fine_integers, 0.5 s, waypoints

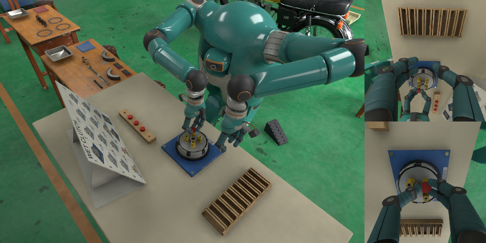R 405 159 108, 0 -1 -100, -100 -6 0, 10, tips 0 -15 145, 12 12 146, -12 13 146. L 428 348 205, -1 1 -100, 100 -1 -1, 27, tips 0 23 145, 12 -22 146, -12 -22 146. Base. Camera 882 630 848, -46 -52 -72, -76 65 1
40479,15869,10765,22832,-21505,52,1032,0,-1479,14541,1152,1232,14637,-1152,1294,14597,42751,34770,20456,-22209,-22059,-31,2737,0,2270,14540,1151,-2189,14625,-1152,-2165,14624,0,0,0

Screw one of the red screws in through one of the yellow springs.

40258,15759,10845,6896,-30599,23,0,0,692,13490,1152,-299,13978,-1152,-150,14023,42718,34752,20468,-22208,-22059,-36,2763,0,2358,14499,1151,-2248,14621,-1151,-2127,14611,7,1,2
